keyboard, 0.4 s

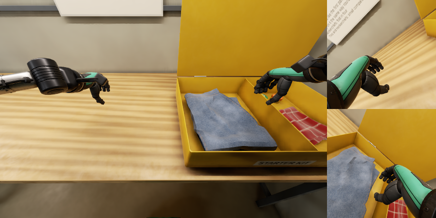R 369 265 351, -1 100 8, -8 -8 99, 45, tips 15 17 124, 21 77 125, 4 77 125, -13 77 122, -28 80 109. L -243 294 395, 0 97 25, 0 25 -97, 50, tips 15 -14 124, 21 -79 125, 4 -79 125, -12 -79 121, -28 -82 110. Base. Head 0 35. Camera 1281, 0 69 73, 100 0 0

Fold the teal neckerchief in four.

B 4 104 0.1
